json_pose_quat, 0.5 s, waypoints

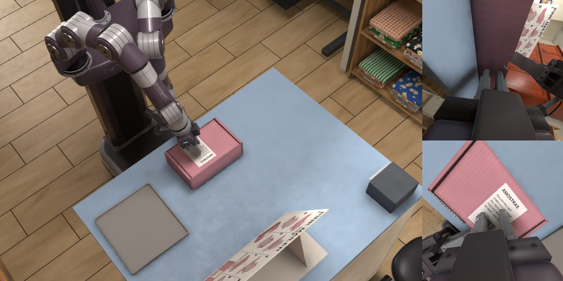R 531 -38 87, 17 21 -96, 83 -56 2, 30. L 447 -41 46, 90 -35 -27, 25 -10 96, 16. Base. Camera 1370 -549 1584, -46 32 -83, 65 76 -7
{"right": {"position": [0.531, -0.038, 0.087], "rotation": [0.055, -0.873, -0.468, -0.126], "gripper": 0.030}, "left": {"position": [0.447, -0.041, 0.046], "rotation": [0.499, 0.658, 0.449, 0.341], "gripper": 0.016}, "base": [0.000, 0.000, 0.000]}

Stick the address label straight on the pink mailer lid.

{"right": {"position": [0.501, -0.038, 0.081], "rotation": [0.065, -0.872, -0.471, -0.119]}, "left": {"position": [0.448, -0.042, 0.046], "rotation": [0.498, 0.658, 0.450, 0.341]}, "base": [0.000, 0.000, 0.001]}
